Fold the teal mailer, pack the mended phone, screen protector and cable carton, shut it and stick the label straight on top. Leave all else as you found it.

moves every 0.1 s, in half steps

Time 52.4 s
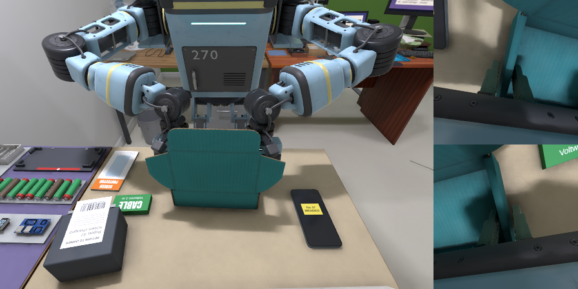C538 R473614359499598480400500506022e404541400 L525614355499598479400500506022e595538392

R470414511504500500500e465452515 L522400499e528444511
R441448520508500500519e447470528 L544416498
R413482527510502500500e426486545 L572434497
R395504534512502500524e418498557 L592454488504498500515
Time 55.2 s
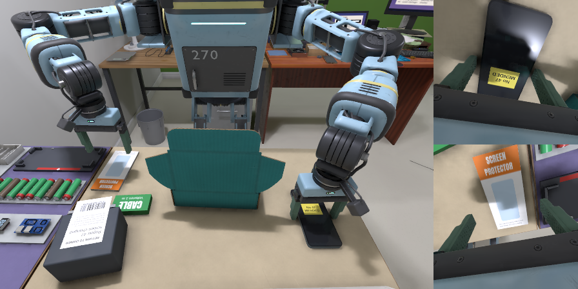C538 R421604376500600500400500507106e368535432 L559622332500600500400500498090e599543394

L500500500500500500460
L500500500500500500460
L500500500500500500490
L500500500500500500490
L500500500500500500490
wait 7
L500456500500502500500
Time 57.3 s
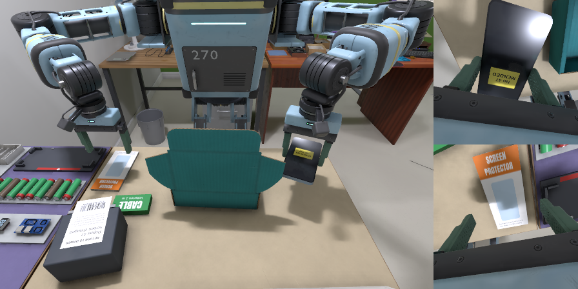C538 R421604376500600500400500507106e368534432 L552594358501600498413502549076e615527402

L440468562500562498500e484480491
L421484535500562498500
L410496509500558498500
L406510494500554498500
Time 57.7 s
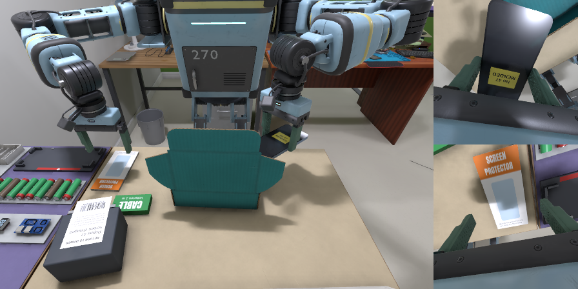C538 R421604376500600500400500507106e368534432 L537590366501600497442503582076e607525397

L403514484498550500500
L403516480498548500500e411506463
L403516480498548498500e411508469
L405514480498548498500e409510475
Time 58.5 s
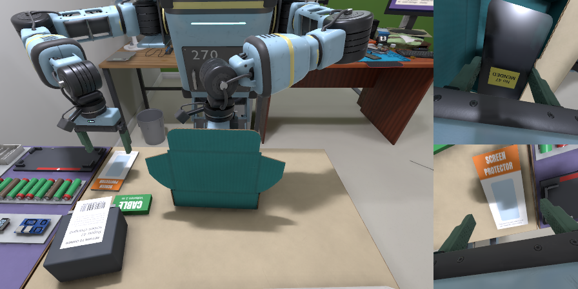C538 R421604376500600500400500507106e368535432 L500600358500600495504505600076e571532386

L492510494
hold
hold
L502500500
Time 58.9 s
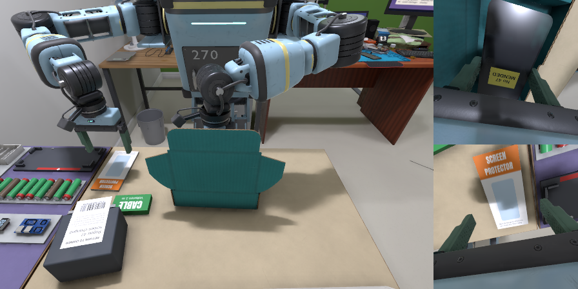C538 R421604376500600500400500507106e368534432 L499601357500600495506505600076e570533386

hold
L500516498
L500548496
L500572496
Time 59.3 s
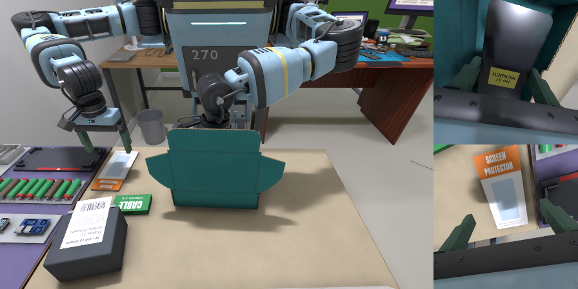C538 R421604376500600500400500507106e368535432 L499608357500600495506505600076e569536386

L500576498
L500564500e492530502
L500548500
L500526500
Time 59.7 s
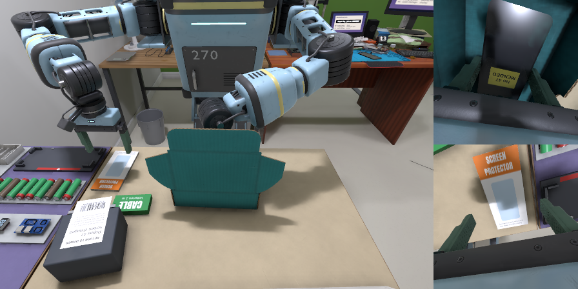C538 R421604376500600500400500507106e368535432 L499621356500600495506505600076e567543387

L500510500
hold
hold
R500540498 L500504500498500500510
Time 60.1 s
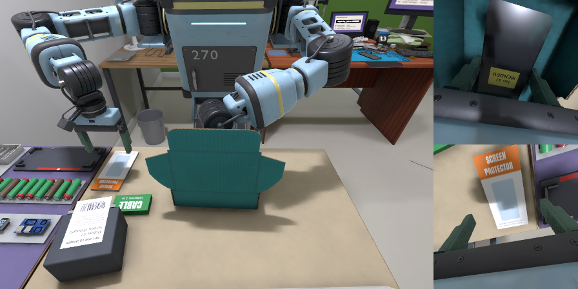C538 R421605376500600500400500507106e368535432 L499621356500600495506505600076e567544387

R500576498500498500497 L500494500
R500584502e510526488 L500456502
R500568500 L502412500
R500544500 L514394501500496500500
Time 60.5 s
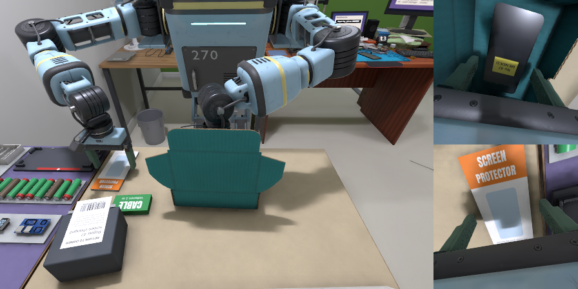C538 R421621376500600500400500506103e370540429 L499609357499600495506505600086e569539386

R500524502500500500493 L530404505502492500493e540442502
R500508500 L564434508502482500500e564454508
R500502500500500500460 L595464512502474500494e595472516
R500500500500500500460 L611480516502470500500e601486522
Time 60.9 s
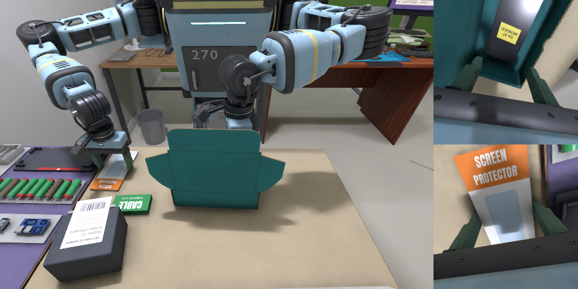C538 R421623376500600500400500506082e371541429 L515596359500600495491505600073e583529388

R502500500500500500460 L613480516502468500494e601486530
R502500500500500500490 L613478516504468500500e600484538
R500500500500500500490 L613480516504470502494e600488546
R500500500500500500490 L613478516504470502500e592488551
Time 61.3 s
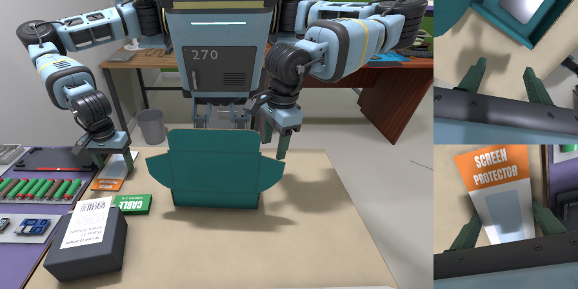C538 R421623376500600500400500506081e371541429 L539592362500600497469503595061e605526396

L603480514502472500500
L562488508502482500500
L522496503
hold
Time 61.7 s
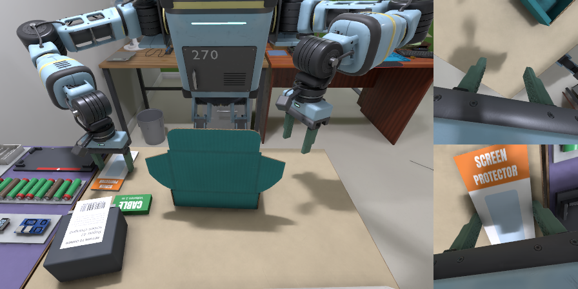C538 R421623376500600500400500506081e371541429 L550589364500600498458501591061e616525403

L498500500500500498500
hold
hold
hold
R502456500 L546492506502488500495
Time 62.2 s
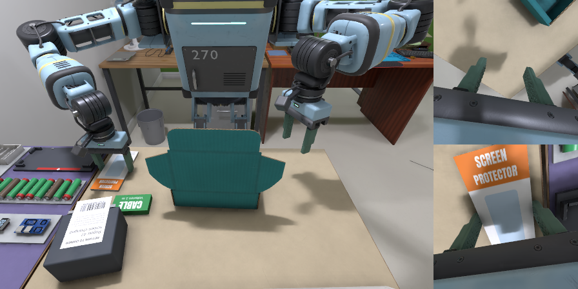C538 R421623376500600500400500506081e371541429 L550589364500600498458502591061e616525403

R510414500500494500500 L593482512502474500489
R540408498498476500500 L615476516502468502500
R570432501498458502500 L607480516502472502500
R590448497500448502500e540476444 L566490509502482500500e538496545
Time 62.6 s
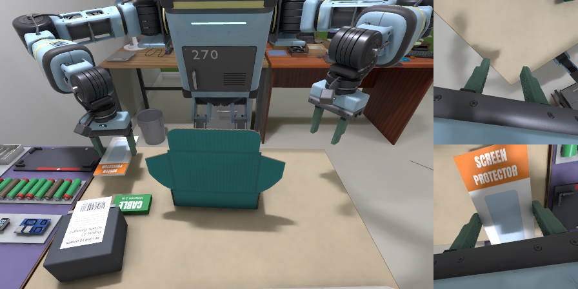C538 R429606376500600499401500489081e372536427 L571585367500600500441500581050e630526416

R596458492500442502500e548476438 L522496501
R598466490498440502500e558482436
R598472488498442502500e562488438
R599478482498444502500e570488437
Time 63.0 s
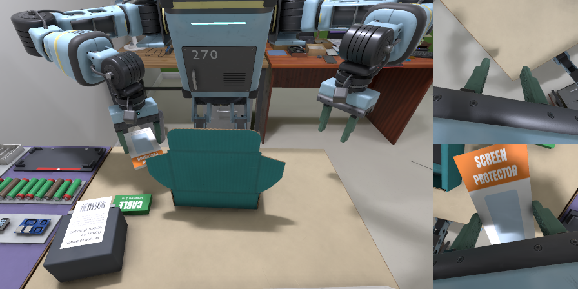C538 R450598374499600498414498449081e384532413 L574585367500600500439500579050e631525418

R597488478498444502500e576494441
R595494472498444500500e578496447 L500500500
R593498468498444500500
R591500469498446502500
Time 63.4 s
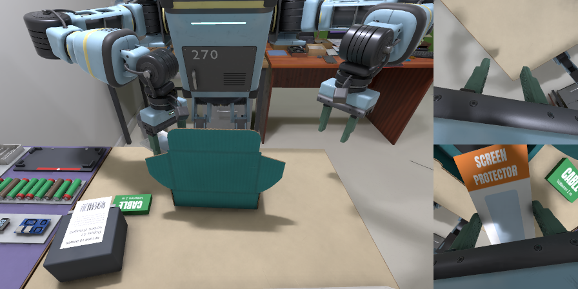C538 R470597369499600497443497418081e401531401 L574585367500600500439500579050e631525418

R595498468498446502500
R595498470498446500500
R589504471498448500500e583502475
R573520469496456500500e575508481
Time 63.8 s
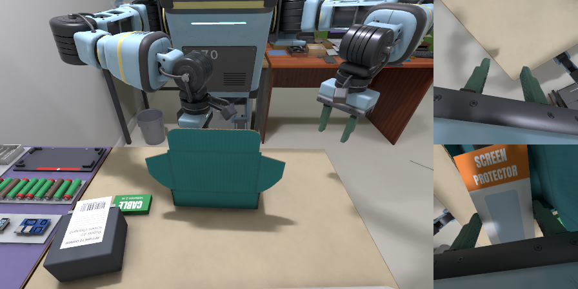C538 R490597362499600496479496402081e419532394 L574585367500600500439500579050e631525418

R555534470496468500500
R527528483498484500500
R508512494
hold
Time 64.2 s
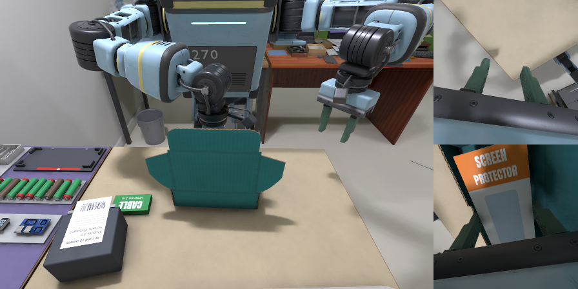C538 R498602358499600495494495400081e428535392 L574585367500600500439500579050e631525418

hold
R500528498
R500558494
R500572496
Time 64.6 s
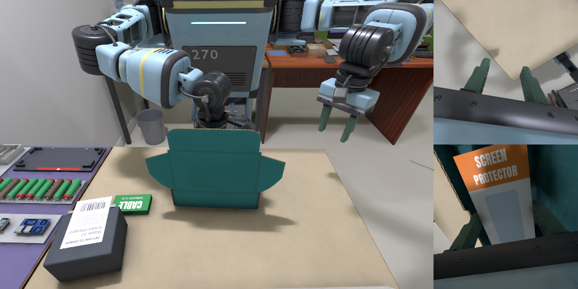C538 R498608358500600495494495400081e429538392 L574585367500600500439500579050e631525418

R498564498
R500550500e506522502
R500534498
R500518500
